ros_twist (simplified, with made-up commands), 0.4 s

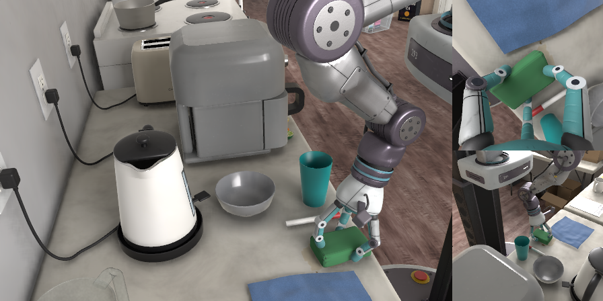R 277 59 23, 34 9 -94, 56 -82 12, 54, tips 0 -34 123, 28 16 123, -30 17 123. Camera 505 572 549, -8 -85 -52, -99 14 -7

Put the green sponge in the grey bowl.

twist: {linear: {x: 0.058, y: -0.050, z: 0.000}, angular: {x: 0.00, y: 0.00, z: -0.25}}
gripper: {position: 0.050}
thumb: {thumb_x: 0.000, thumb_y: 0.000, thumb_z: 0.000}
index: {index_x: 0.000, index_y: 0.000, index_z: 0.000}
middle: {middle_x: 0.000, middle_y: 0.000, middle_z: 0.000}
